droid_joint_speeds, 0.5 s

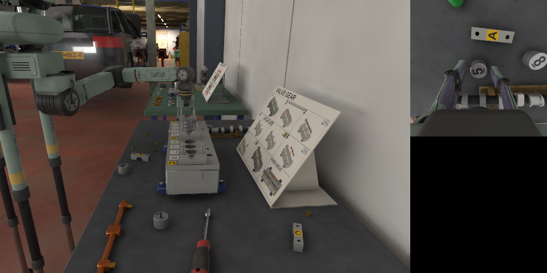R joints -73 98 86 97 81 93 65, 707 211 35, 0 0 -100, 100 0 0, 51. Torso joints 602. Base. Camera 681 -1053 418, 9 94 -33, 100 -9 2

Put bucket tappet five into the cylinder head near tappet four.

[0.00, 0.00, 0.00, 0.00, 0.00, 0.00, 0.00, 0.78, 0.000, 0.000, 0.000, 0.000]
